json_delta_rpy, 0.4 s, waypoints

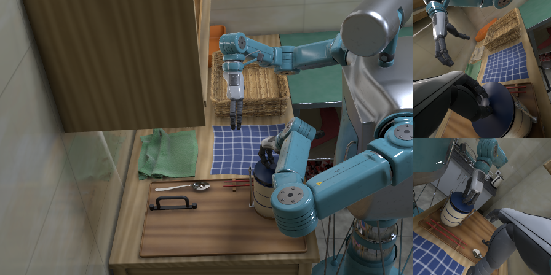R 439 -169 253, 0 0 -100, 8 100 0, 96, tips 15 -31 112, 21 124 112, 4 124 113. L 338 2 181, 0 0 -100, -64 77 0, 17, tips 15 -30 125, 22 -62 125, 4 -61 125. Base. Camera 441 1137 1221, 6 -78 -63, -100 -2 -7

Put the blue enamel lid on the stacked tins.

{"right": {"position": {"x": -0.1, "y": 0.0, "z": 0.0}, "thumb": {"thumb_x": 0.3, "thumb_y": 0.0, "thumb_z": -0.3}, "index": {"index_x": -0.2, "index_y": 0.6, "index_z": -0.7}, "middle": {"middle_x": 0.1, "middle_y": 0.5, "middle_z": 0.3}}, "left": {"position": {"x": 0.1, "y": -0.9, "z": -8.8}, "grip": 0.03, "thumb": {"thumb_x": 2.1, "thumb_y": -20.3, "thumb_z": -6.4}, "index": {"index_x": -1.2, "index_y": 12.2, "index_z": -4.1}, "middle": {"middle_x": 0.8, "middle_y": 7.1, "middle_z": -2.6}}, "base": {"forward": 0.0, "left": -0.2, "turn_left": 0.0}}
